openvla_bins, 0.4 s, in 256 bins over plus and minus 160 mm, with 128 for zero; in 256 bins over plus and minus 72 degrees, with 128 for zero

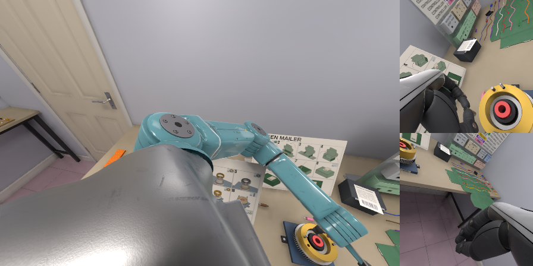R 380 642 101, 2 70 71, 91 -31 28, 0, tips 16 43 124, 23 53 125, 6 50 125. L 416 330 472, 0 75 66, -83 37 -42, 0, tips 18 -36 106, 19 -55 107, 6 -44 65. Base. Head 75 41. Camera 714, 0 -75 -66

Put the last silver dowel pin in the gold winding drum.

128 128 128 128 128 128 0 128 128 128 128 128 128 128 128 128 115 167 126 128 121 122 0 128 128 128 128 128 128 128 128 128 128 128 128 128 128
